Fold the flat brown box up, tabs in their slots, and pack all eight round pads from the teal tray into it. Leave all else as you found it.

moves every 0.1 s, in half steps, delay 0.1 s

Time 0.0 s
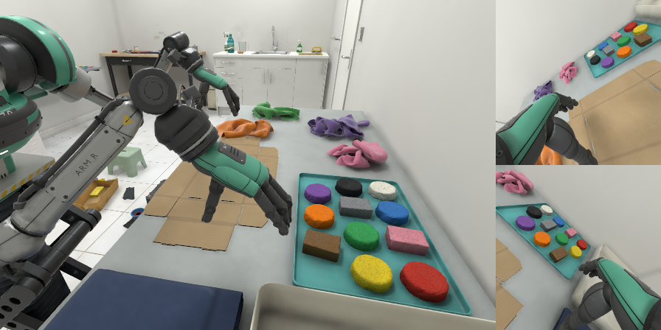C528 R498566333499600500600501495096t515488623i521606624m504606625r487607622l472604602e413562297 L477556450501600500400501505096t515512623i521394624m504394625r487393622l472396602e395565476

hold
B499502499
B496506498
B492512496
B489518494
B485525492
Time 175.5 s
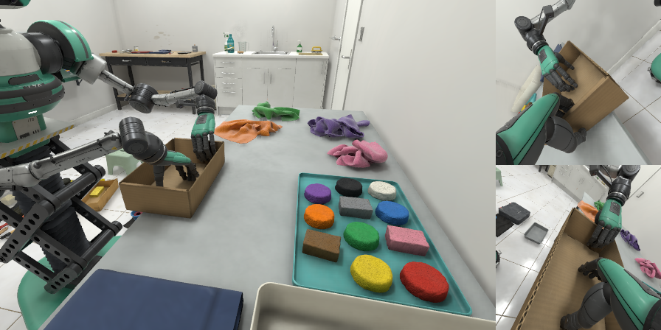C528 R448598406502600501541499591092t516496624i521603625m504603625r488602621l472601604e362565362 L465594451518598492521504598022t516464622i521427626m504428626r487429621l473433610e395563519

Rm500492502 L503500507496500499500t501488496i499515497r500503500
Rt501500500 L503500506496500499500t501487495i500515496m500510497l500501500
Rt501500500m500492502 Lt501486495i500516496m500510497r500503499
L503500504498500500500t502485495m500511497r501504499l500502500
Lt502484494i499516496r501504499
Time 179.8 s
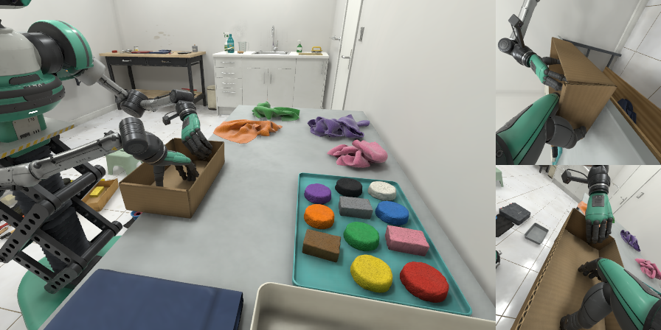C528 R448598406502600501541498591092t517495624i521603625m504602625r488602621l472601604e362565362 L465593451563577489519499598005t516461624i521441625m504441624r488439621l472439609e380571531

L497526496502500489500t500488495i500503499
L500532498501500496500t500488496
L500538498501500496500
L500540498t501487495i500505498m500503499
hold
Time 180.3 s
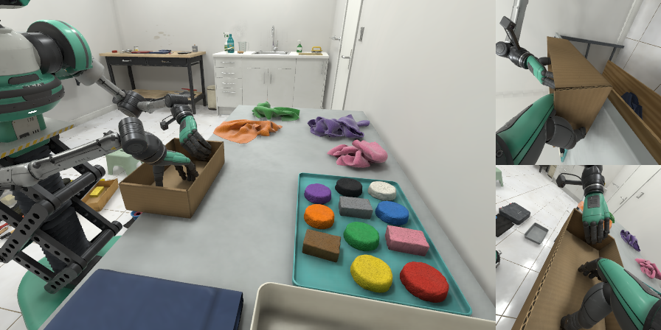C528 R448598406502600501541498591092t516496624i521603625m503603625r488602621l472601604e362565362 L464594451569572490517498599005t515462624i521442625m504441624r488439621l473439609e376573532

hold
hold
hold
hold
Rm502491501
hold
hold
Rm502491502
hold
hold
hold
hold
hold
hold
hold
hold
Rm502490502
hold
hold
hold
hold
hold
hold
Rm502490501
hold
hold
hold
hold
hold
hold
hold
hold
hold
hold
Rm502489502
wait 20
R497504493t502502501i500498500m502486502r500498500l500499500 L500528500
R497480494t503497499i500502499m502492502r500504500l500503498 L500522500502502498500
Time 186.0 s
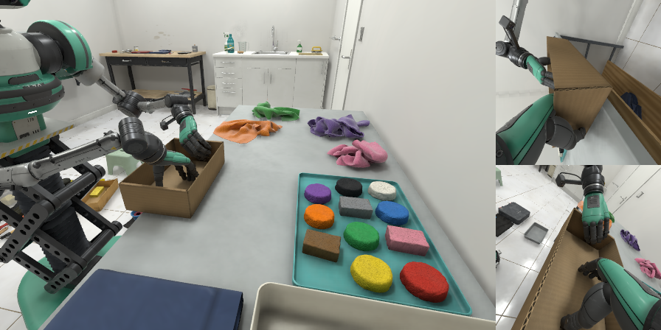C528 R448598406502600501542499591092t516496624i521603625m504603625r488602621l472601604e362565362 L464594451569572490517498599005t514462623i521442624m504442624r488439621l473439609e376573532

R499442496t500494499i500504499m502495502r500505500l499504498 L500514500500500498500
R502408500t497492499m499508500 L500508500
R499398496498502500500m498511499l499504498 L504502499t502488496
R494404489498504500500t498506501i500499501m498501498r500496500l500497502 L511498494
R486420470498508498500t499506501i500496501m499500498r500494500l500496502 L528498484500498500500
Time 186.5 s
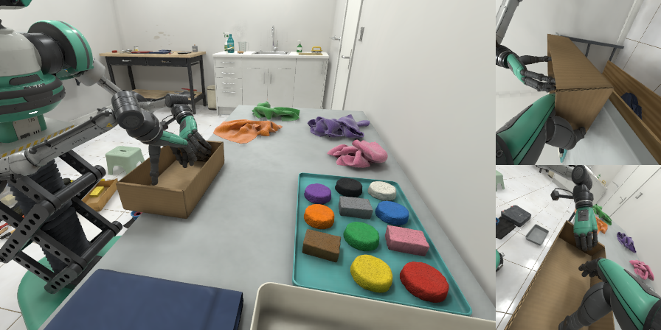C528 R447582405500600499542501591096t516488623i521606624m505601627r487607621l472604603e365561360 L465594451568572490517498599005t515461623i521441624m504440625r488439621l473439609e377573532

R477440454497512496500t500504501m500498499r500494500 L542502474
R466462431497518494500t500502500i500496500m500498499r500495500l500501500 L558504464
R460480418495522493500i500500499m500497500l500499500 L569502458
R456492411494524491500t500502500i500502499l500501500 L575500455500498498500
R459496414494524491500l500498501 L574500453
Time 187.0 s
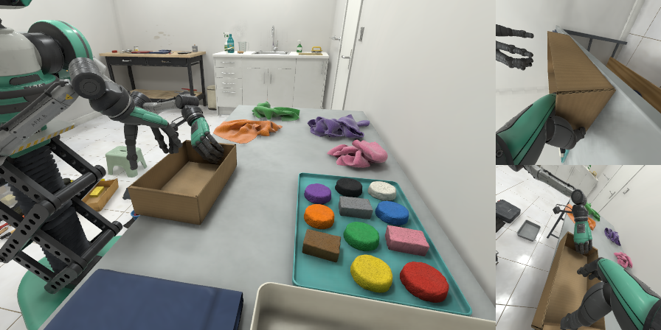C528 R442568394504600496551501586088t515495624i521596627m504599625r488599621l472601604e359558350 L475593445568572490516498599005t514461623i521441624m504440625r488439621l472439609e386571522

R466498427495520493500i500504498 L574502453500498500500
R472498442495516495500i500504498 L577500455500498500500
R483498463498510498500t500504501i500507498m500499500 L573502457500496500500
R490500480498506500500t500509501i500505499m500498500 L566502461t501491497i499504499
Rt500499500i500503498m500501500 L545500471t500497499i500501500m500501500
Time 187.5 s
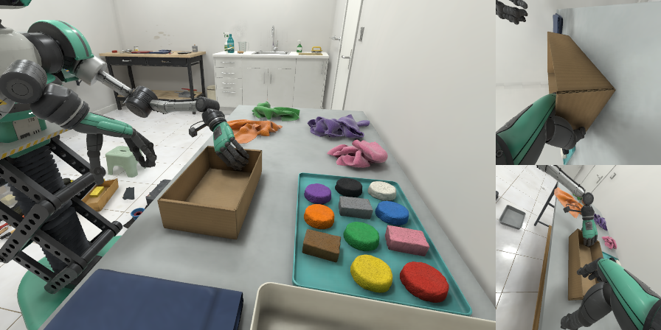C528 R433567374510599490567501575085t515497625i521596627m504597625r488598621l472597606e345559340 L497593431569572492514498599005t514461623i521441624m504440625r488439621l472439609e399561503

Rm500501500 L528498484t500501500i500499500m500499500r500499500l500499500
R498500500500500500500i500499499 L511498494t500501500m500499500r500498500l500498500
L502494500t500501500i500498500m500498500r500498500l500497500
R500500500 L492482502t500502500i500497500m500497500r500497500l500497500
L485470505t501507500i500494500m500494500r500494500l500493500
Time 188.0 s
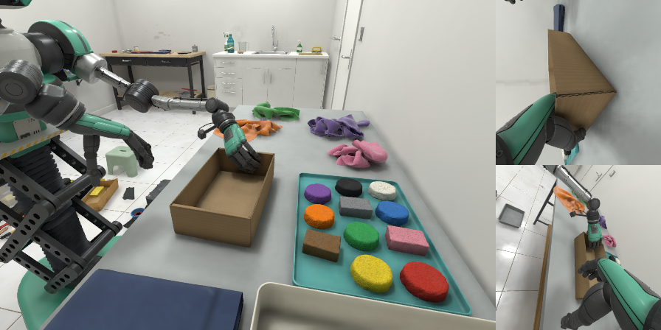C528 R432567373509599490568501574086t515496625i521598625m504597625r488598621l472597606e344559340 L504593427569572492514498599010t514464624i521440625m504438625r488437621l473437609e403555494

R501500506 L475452507t501514501i500488501m500489500r500489501l500490500
R503500514 L467438508t501518501i500483501m500486500r500488501l500487500
R507500535 L461430510500498502500t500520500i500481500m500483500r500487501l500486500
R511500559 L458428512501498504500t500519500i500481500m500484500r500485501l501485500
R518500582 L450438518500494508500t500519500i500482500m500482500r500483500l500482497
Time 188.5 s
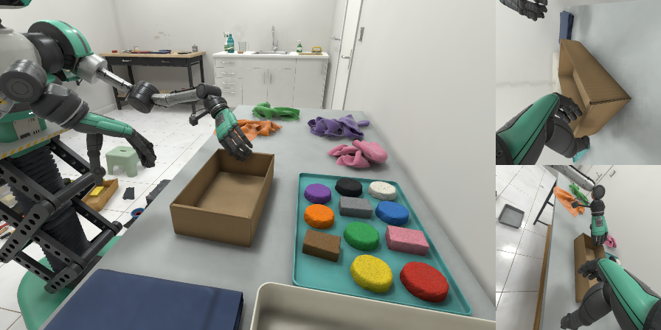C528 R433567376509599490567501574086t515496625i521598625m504597625r488598621l472597606e346559341 L497579429569572492513498599046t515482625i521421626m504422625r488423622l473422609e402557502

R520502594 L445450523499490515500t500515500i500487500m500486500r500483499l500486496
R513500565 L440466528498486523500i500494500r500490499l499492497
R505500526 L435480533497482527500
L434488535496478529500
L432492536496478531500
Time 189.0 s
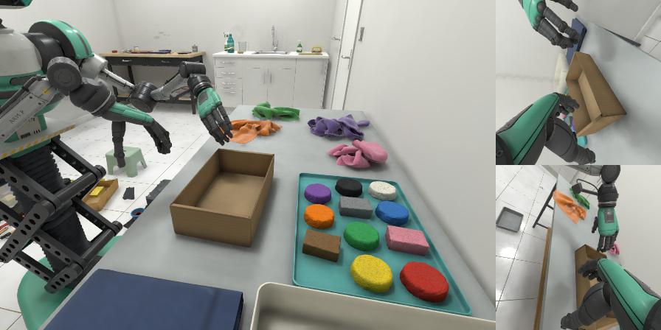C528 R437567393509599489568502574086t515496625i521598625m504597625r488598621l472597606e354561347 L482568435558581497503501600085t515503624i521402626m504403625r488402622l472402606e400560511

L432494538496478533500e482516522
L432496540497478535500e481516520
L433496542497478535500e482514522
L430496540498478533500e482514522
L430496540498478533500
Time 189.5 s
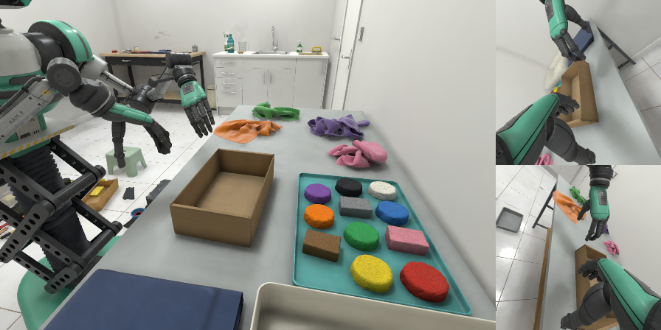C528 R437567393509599490567501574086t515496625i521598625m504597625r488598621l472597606e354561347 L465567444536593503485503599086t515503624i521403626m504403625r488402622l472402606e395564518

L436496537498480531500
L460498524498486521500
L485500509
hold
hold
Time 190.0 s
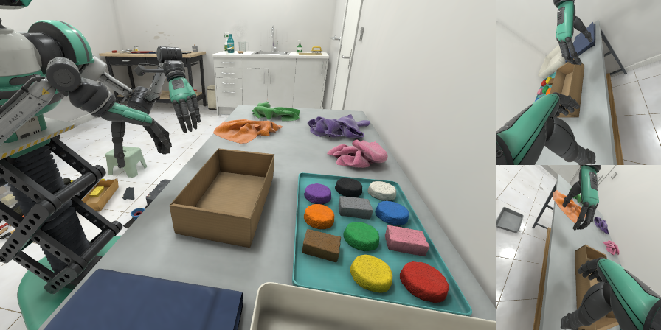C528 R437567393509599490567501574086t515496625i521598625m504597625r488598621l472597606e354561347 L450566453514599505469500595086t515503624i521403626m504403625r488402622l472402606e391567522

hold
R498498500
L498500500
L496500501
hold
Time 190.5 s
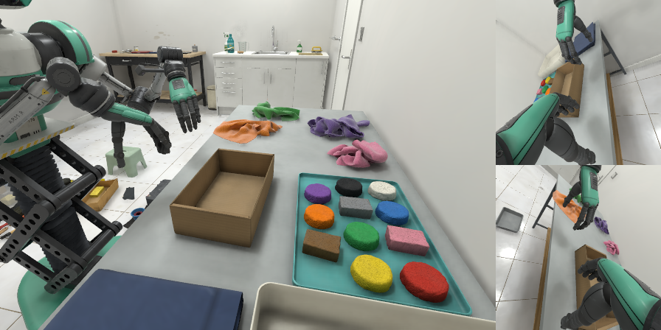C528 R437567393509599490567501574086t515496625i521598625m504597625r488598621l472597606e354561347 L450566453513599505469500595086t515503624i521403626m504403625r488402622l472402606e391566522

hold
R500500500 L500500500
hold
B501500500
B503499499
B507498499
B512498499
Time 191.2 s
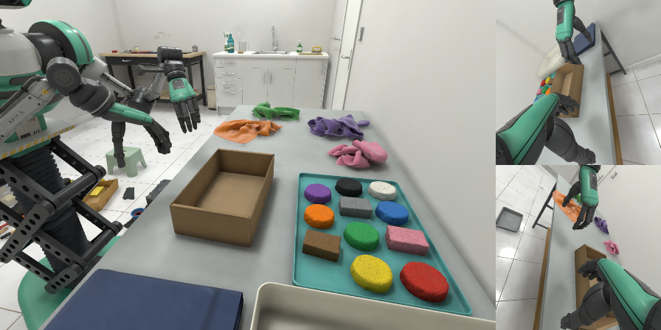C528 R437567392509599490568501574086t515496625i521598625m504597625r488598621l472597606e354561347 L450566453513599505470500595086t515503624i521403626m504403625r488402622l472402606e391567522

B516497499
B520497498
B523496498
B527495498
B529494498
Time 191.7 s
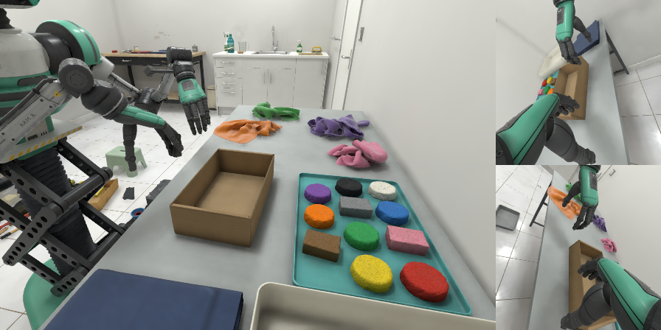C528 R446567388509599490568501573086t515496625i521598625m504597625r488598621l472597606e362561343 L459566448513599505470500595086t515503624i521403626m504403625r488402622l472402606e400567518

B532494497
B535493497
B538493497
B539493497
B541493497
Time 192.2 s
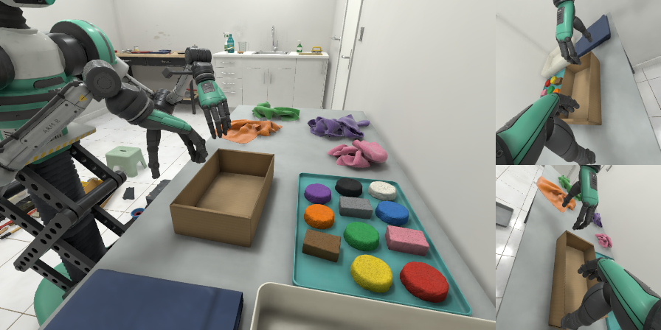C528 R462567379509599489569501573086t515496625i521598625m504597625r488598621l472597606e377561336 L476566439514599504471500596086t515503624i521403626m504403625r488402622l472402606e416567510

B542492497
B543492496
B543491496
B544491496
B543492497
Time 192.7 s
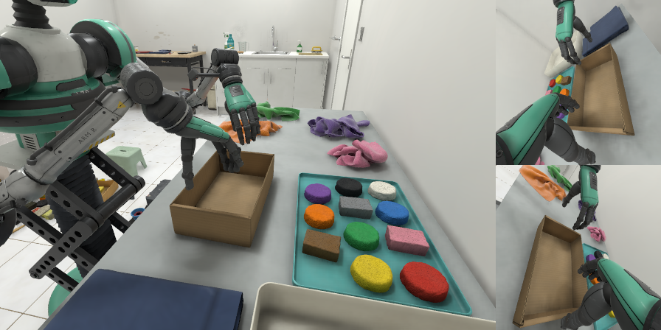C528 R482567368509599489570501572086t515496625i521598625m504597625r488598621l472597606e396561326 L497566428513599504472500596086t515503624i521403626m504403625r488402622l472402606e438567500

B542493497
B541492497
B540492496
B538493497
B536494497
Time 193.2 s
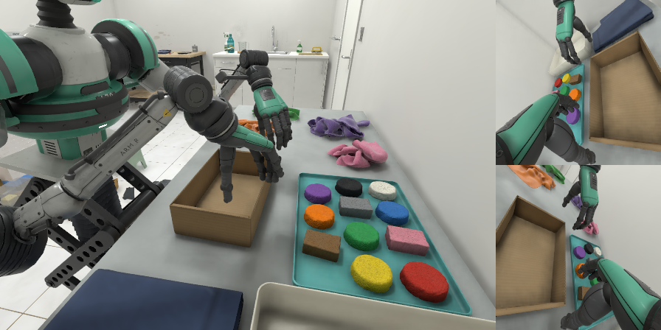C528 R502567357509599489571501571086t515496625i521598625m504597625r488598621l472597606e415561316 L517566417514599504473500596086t515503624i521403626m504403625r488402622l472402606e459567490

B533494497
B531494497
B527494498
B524495498
B520496498
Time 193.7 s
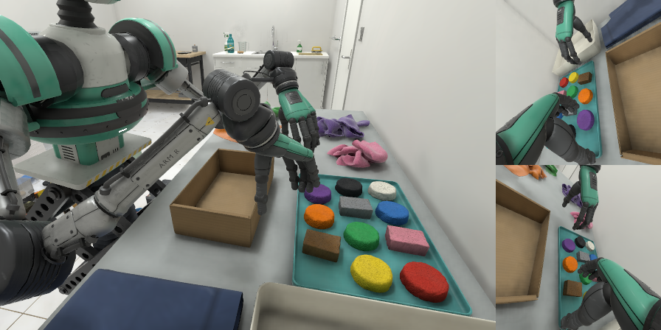C528 R515567350509599489571501570086t515496625i521598625m504597625r488598621l472597606e429561309 L531567410513599504474500597086t515503624i521403626m504403625r488402622l472402606e475567482

B517497499
B513498499
B509499499
B505499500
hold
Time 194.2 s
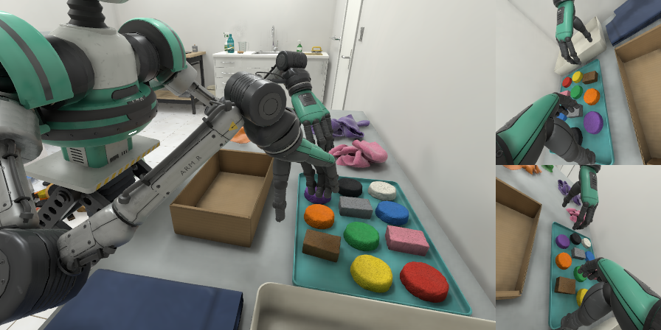C528 R522567345509599489572501570086t515496625i521598625m504597625r488598621l472597606e436561305 L539567405513599504475500597086t515503624i521403626m504403625r488402622l472402606e483567478

hold
hold
hold
hold
hold
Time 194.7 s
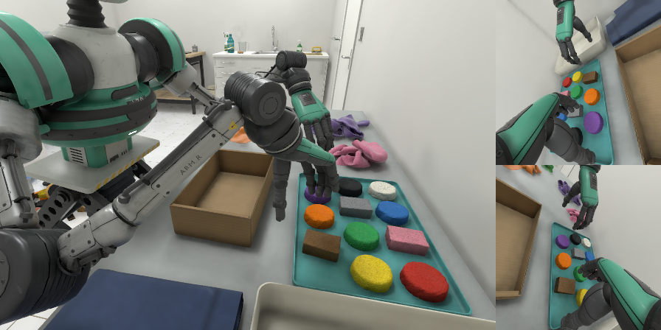C528 R522567346509599489571501570086t515496625i521598625m504597625r488598621l472597606e437561305 L538566405514599504475500597086t515503624i521403626m504403625r488402622l472402606e483567478

Le509480527
Le516458550
Le518446560
Le517444556
Le516444550
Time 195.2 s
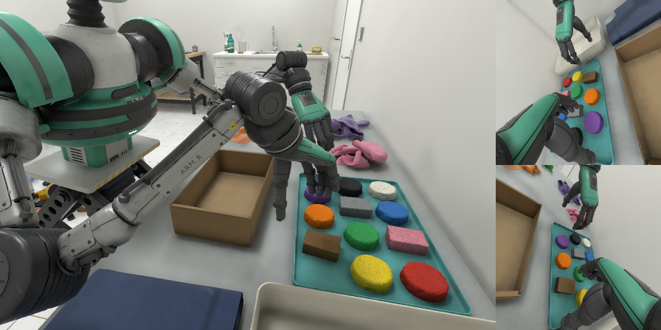C528 R522567346509599489571501570086t515496625i521598625m504597625r488598621l472597606e437561305 L539566405514599504475499597086t515503624i521403626m504403625r488402622l472402606e486560486

Le515442544
L500498502e508454533
Le503476516
hold
L500500500
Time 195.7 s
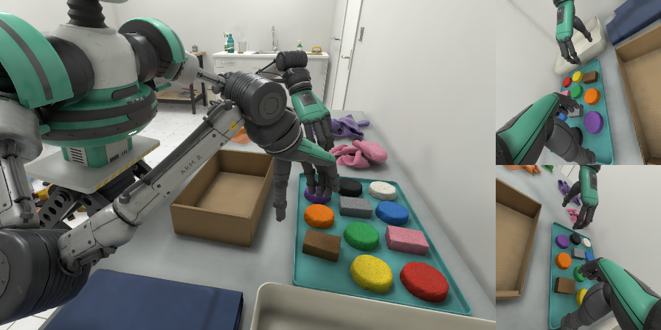C528 R522567346509599489571501570086t515496625i521598625m504597625r488598621l472597606e437561305 L538566405514599504475499597086t515503624i521403626m504403625r488402622l472402606e489548495

hold
hold
Re497486486
Re494466467
Re492454457
Re490450459
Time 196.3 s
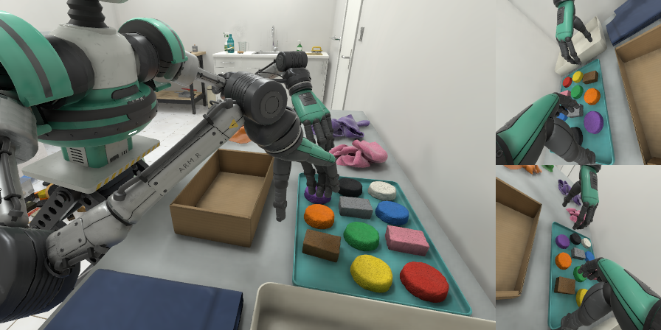C528 R522567346509599489571502570086t515496625i521598625m504597625r488598621l472597606e436558302 L539567405514599504475500597086t515503624i521403626m504403625r488402622l472402606e489548495

Re491452465
hold
hold
hold
R507498503500498500500
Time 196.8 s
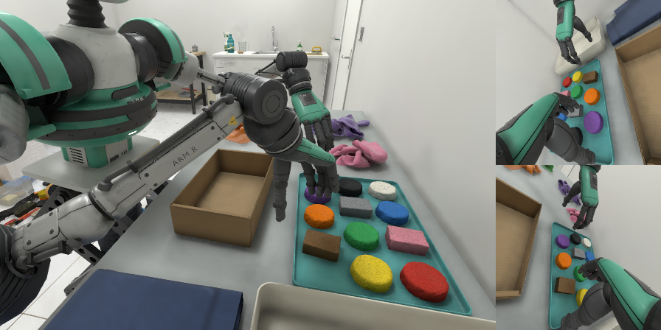C528 R522567346509599489571502570086t515496625i521598625m504597625r488598621l472597606e435549295 L539566405514599504475500597086t515503624i521403626m504403625r488402622l472402606e489548495

R539498513500488498500
R576500524499476496500
R596506532497470494500
R596516534497470494500
R590536531497472494500
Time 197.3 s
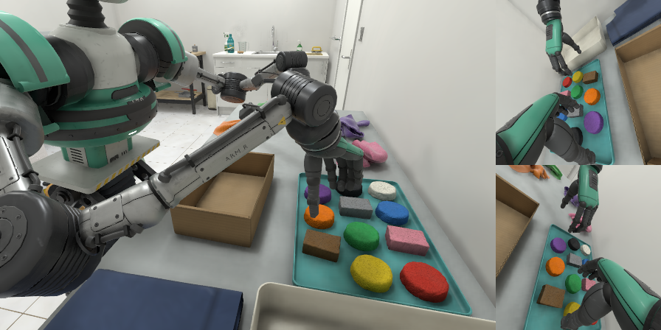C528 R538568351513599490559501581086t515496625i521598625m504597625r488598621l472597606e446548302 L539566405514599504475500597086t515503624i521403626m504403625r488402622l472402606e489548495

R583554527499474494500
R580566525498474492500
R576564524499476494500
R548542517499484496500
hold
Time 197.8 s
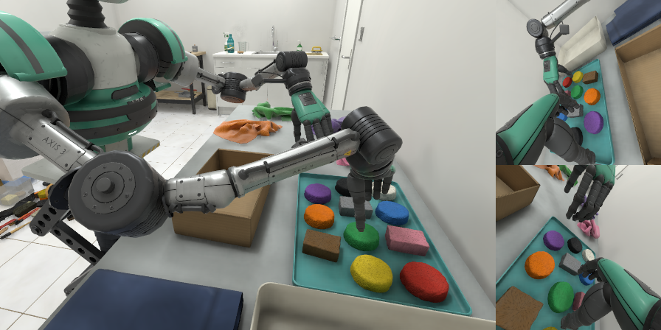C528 R559582358518598493539500592086t515496625i521598625m504597625r488598621l472597606e462546320 L539566405514599504475500597086t515503624i521403626m504403625r488402622l472402606e489548495

hold
R498498498
R500506498
R500536498
R499566496t500502500i500497500m500497500r500496500l500497501
